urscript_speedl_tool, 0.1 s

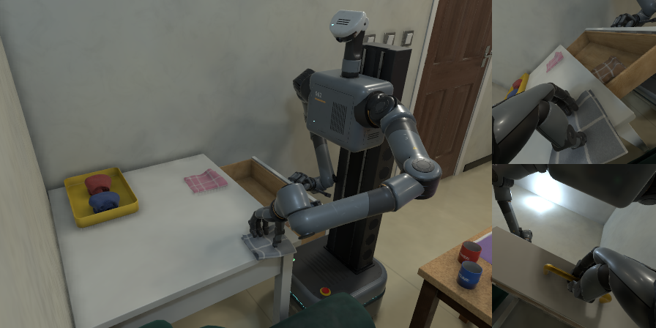R 202 782 1286, -67 18 -72, -17 -98 -9, 0, tips 17 45 121, 24 54 124, 6 47 123, -13 48 120. L 73 679 848, -5 100 -2, 52 1 -86, 43, tips 17 -17 124, 26 -76 124, 6 -77 125, -15 -77 121. Base. Camera 1477, 0 46 89, 100 0 0

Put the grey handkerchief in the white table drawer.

speedl(in_tool([0.000, 0.000, 0.000, 0.00, 0.00, 0.00]), a=5) # right
rq_move(255) # right
set_thumb([0.000, 0.000, 0.000]) # right
set_index([0.000, 0.000, 0.000]) # right
set_middle([0.000, 0.000, 0.000]) # right
set_ring([0.000, 0.000, 0.000]) # right
speedl(in_tool([-0.004, 0.000, -0.069, 0.13, 0.01, 0.00]), a=5) # left
rq_move(135) # left
set_thumb([-0.001, 0.019, 0.000]) # left
set_index([-0.001, -0.032, 0.001]) # left
set_middle([0.000, -0.019, 0.000]) # left
set_ring([-0.003, -0.017, 0.000]) # left
set_base([0.000, 0.000, 0.00])
